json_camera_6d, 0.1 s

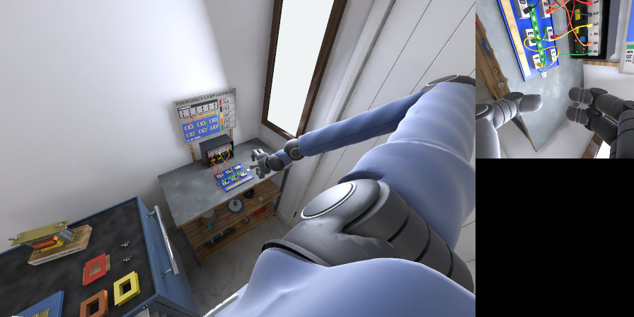R 110 34 942, -22 6 97, -18 -98 2, 34, tips 0 -29 159, 15 28 160, -15 27 160. Base. Head -41 41. Camera 1642, 0 -75 -66
{"arm": {"position": [0.110, 0.034, 0.942], "rotation": [-0.959, 0.166, -0.229, -0.176, -0.984, 0.022], "gripper": 0.034, "thumb": [0.000, -0.029, 0.159], "index": [0.015, 0.028, 0.160], "middle": [-0.015, 0.027, 0.160]}, "base": [0.000, 0.000, 0.000], "head": [-0.718, 0.721]}

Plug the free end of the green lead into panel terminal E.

{"arm": {"position": [0.122, 0.029, 0.938], "rotation": [-0.928, 0.327, -0.179, -0.346, -0.935, 0.083], "gripper": 0.034, "thumb": [0.000, -0.029, 0.159], "index": [0.015, 0.028, 0.160], "middle": [-0.015, 0.027, 0.160]}, "base": [0.000, 0.000, 0.000], "head": [-0.718, 0.721]}
